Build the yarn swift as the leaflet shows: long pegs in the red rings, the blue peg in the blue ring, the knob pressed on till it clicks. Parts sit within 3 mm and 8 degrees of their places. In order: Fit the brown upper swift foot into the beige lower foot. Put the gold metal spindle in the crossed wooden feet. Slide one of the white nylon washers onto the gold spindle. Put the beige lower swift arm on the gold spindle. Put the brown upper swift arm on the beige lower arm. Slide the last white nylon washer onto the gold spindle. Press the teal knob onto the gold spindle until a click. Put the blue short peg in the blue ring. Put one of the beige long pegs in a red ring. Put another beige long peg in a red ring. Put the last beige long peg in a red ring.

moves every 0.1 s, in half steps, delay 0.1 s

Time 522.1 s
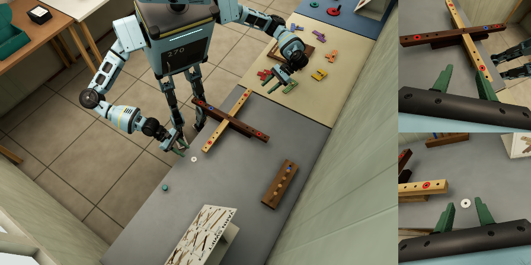C559 R471793395575557467459501409042e360743442 L575772475431565467457500590048e594744567

hold
hold
R510510495
R523522492498500500500
R533532489
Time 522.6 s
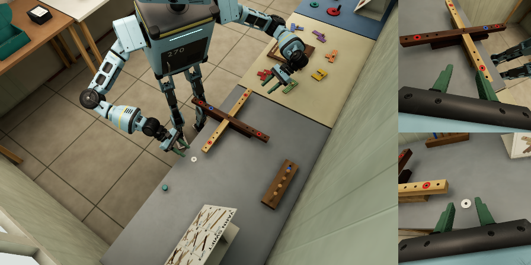C559 R471794395575557467459501409042e361744442 L575772475431565467457500590048e594744567

R535540488
R529542491e537522492
R523542494
R513532493
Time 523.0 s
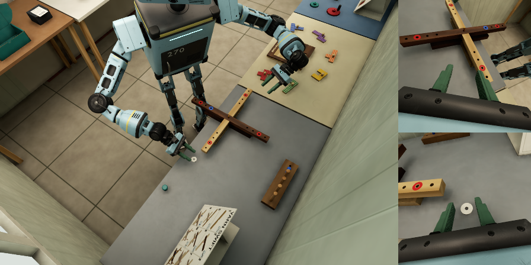C559 R478802393575557466459500409042e369750440 L575772475431565467457500590048e594744567

R508526497
R502512498
R502504500
hold
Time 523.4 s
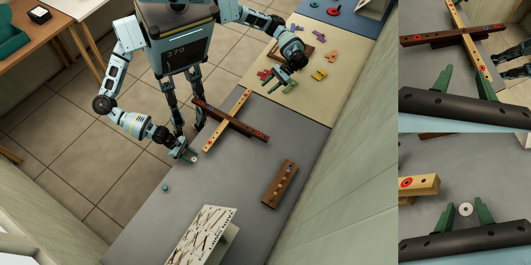C559 R481808392575557466459500409042e372753440 L575772475431565467457500590048e594744567

hold
hold
R502504500
R504508500
R504510500
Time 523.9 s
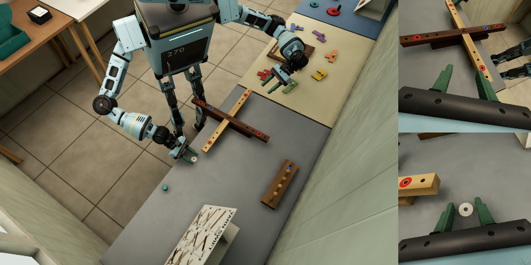C559 R481808392575557466459500409042e373753440 L575772475431565467457500590048e594744567

R504510498
R500500500
hold
hold
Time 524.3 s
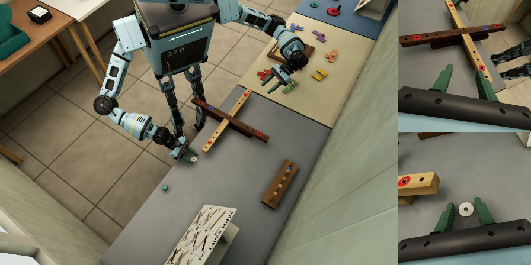C559 R481809392575557466459500409042e373753440 L575772475431565467457500590048e594744567

hold
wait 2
R500500500500500500495
hold
R500500500500500500495
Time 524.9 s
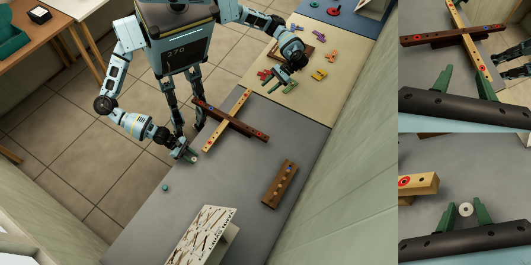C559 R481809392575557466459500409037e373753440 L575772475431565467457500590048e594744567

hold
R500500500500500500495
hold
R500500500500500500495
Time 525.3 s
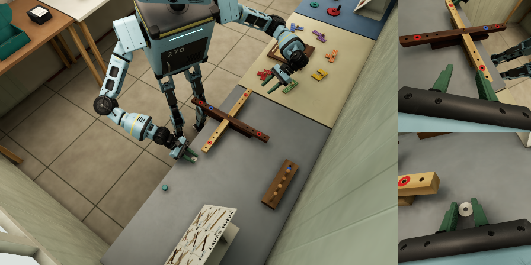C559 R481809392575557466459500409028e373753440 L575772475431565467457500590048e594744567

hold
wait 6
R496476500
R494450503
R493426507
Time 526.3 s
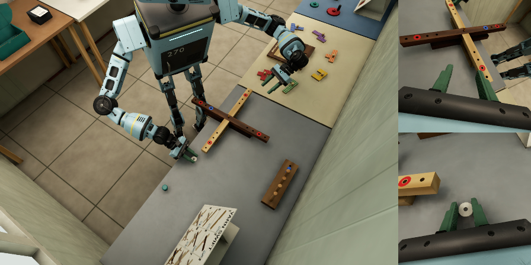C559 R481807392575557466459500409028e372753440 L575772475431565467457500590048e594744567

R496416517500496500500
R513430543500486500500
R532458571500474500500e498470484
R544486590500466502500
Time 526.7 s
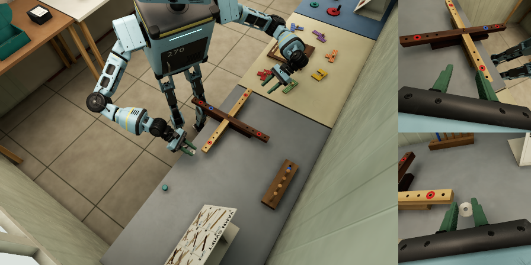C559 R481791397576557469463500407028e367746439 L575772475431565467457500590048e594744567

R548498598502462500500
R551500603502462500500
R551490605500464500500
R551484603500464500500
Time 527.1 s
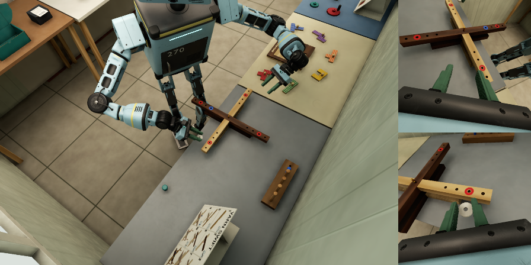C559 R491789417581557491488500401028e371744436 L575772475431565467457500590048e594744567

R551484603500462500500e546496477
R553482599500464500500e554494476
R555482599500464502500
R556482593500464500500
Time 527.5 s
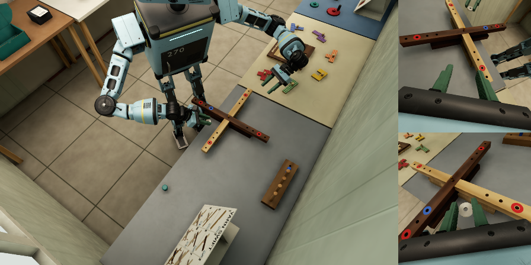C559 R502785439581557513516500401028e381744431 L575772475431565467457500590048e594744567

R559486582500466500500
R555488561500474500500
R545492544500480500500
R524496522
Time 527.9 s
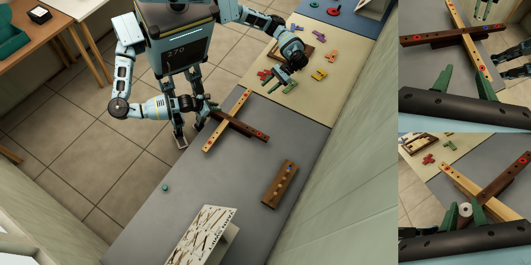C559 R515782458575558533541499409028e399745428 L575772475431565467457500590048e594744567

R507498505500496500500
R500500498
hold
R502500498
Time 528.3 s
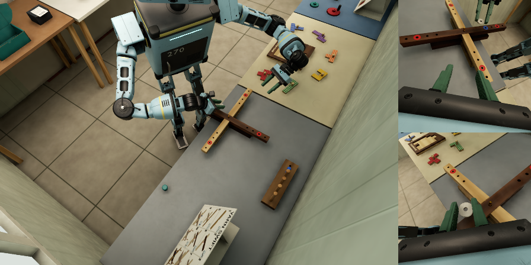C559 R517781460574557535544499410028e401745428 L575772475431565467457500590048e594744567

R511504489
R522506478
R531510467
R536512462502502500500
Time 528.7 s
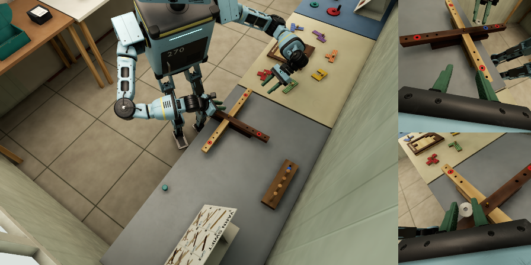C559 R520782457574557535544499410028e403745428 L575772475431565467457500590048e594744567

R534512462
R529514469500500500500
R518516480
R509518489
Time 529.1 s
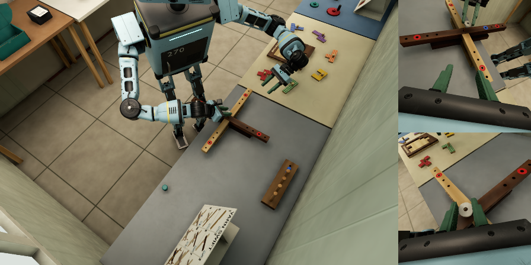C559 R527785450574557536543500410028e409747429 L575772475431565467457500590048e594744567

R504512496
hold
hold
hold
R498504500
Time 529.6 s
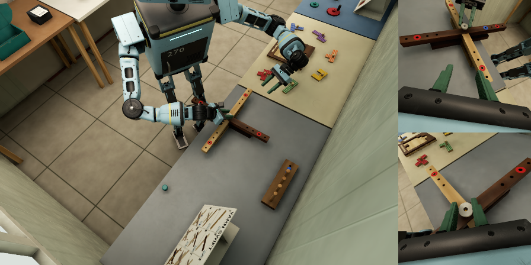C559 R528787448574557536543500410028e411748429 L575772475431565467457500590048e594744567

R498508502
R498512502
R500512500
R500510498
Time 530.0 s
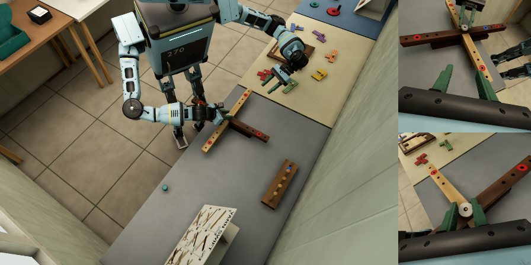C559 R528789449574557536543500410028e410749430 L575772475431565467457500590048e594744567

R500510500
R500510500
R500510500
R500508500
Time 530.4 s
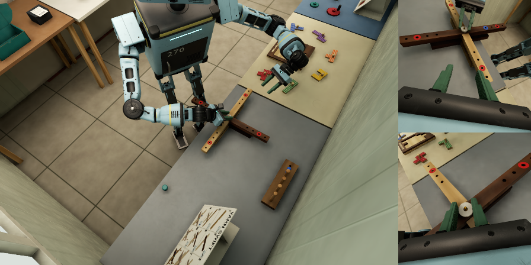C559 R528791448574557536543500410028e411750430 L575772475431565467457500590048e594744567

R500504500
Re502492496
hold
hold
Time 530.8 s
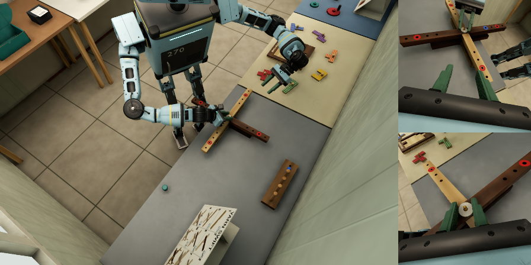C559 R528792448574557536543500410028e411750430 L575772475431565467457500590048e594744567

R500500500500500500518
hold
hold
hold
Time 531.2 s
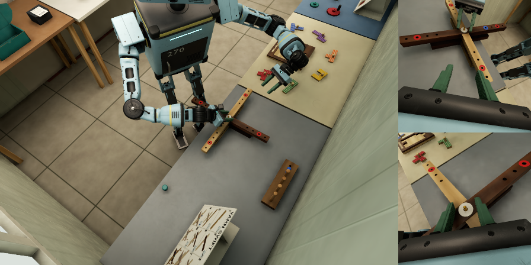C559 R528792448574557536543500410046e411749430 L575772475431565467457500590048e594744567

hold
hold
R494478497
R485456492500502500500
R469450473500510500500
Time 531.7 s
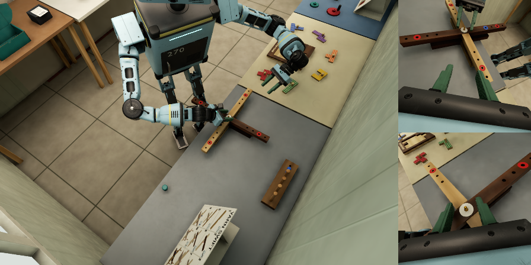C559 R526787447574557535543500410046e409747429 L575772475431565467457500590048e594744567

R451462455500518500500
R435480434500528500500
R426500425500534500500
R423508422502536500500
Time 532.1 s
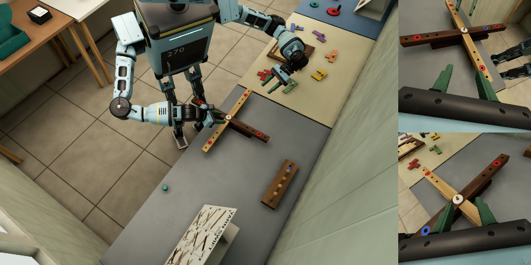C559 R516783437579557523528500404046e398743427 L575772475431565467457500590048e594744567

R423508420502536500500
R423510420500536500500
R421510420500538500500e430490519
R421508420500538500500e434490521
